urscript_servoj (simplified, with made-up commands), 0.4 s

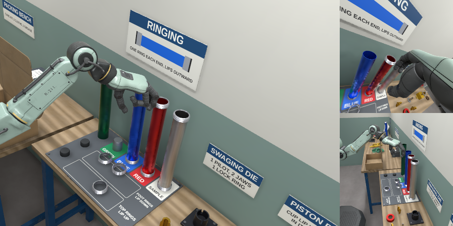R joints 3 16 114 -15 -79 21, 690 -64 361, 28 -3 -96, 86 -43 26, 60, tips 20 17 149, 31 96 150, 8 96 150, -13 48 80. Torso joints 790. Camera 150 -728 918, 61 57 -55, 76 -63 18
servoj([0.0488, 0.2747, 1.9955, -0.2547, -1.3848, 0.3650])
rq_move(122)
set_thumb([0.020, 0.017, 0.149])
set_index([0.031, 0.096, 0.150])
set_middle([0.008, 0.096, 0.150])
set_ring([-0.013, 0.048, 0.080])
set_torso([0.790])

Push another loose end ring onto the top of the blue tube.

servoj([0.0366, 0.0422, 1.9841, -0.2977, -1.0957, 0.4590])
rq_move(123)
set_index([0.030, 0.096, 0.150])
set_middle([0.008, 0.095, 0.150])
set_ring([-0.013, 0.048, 0.079])
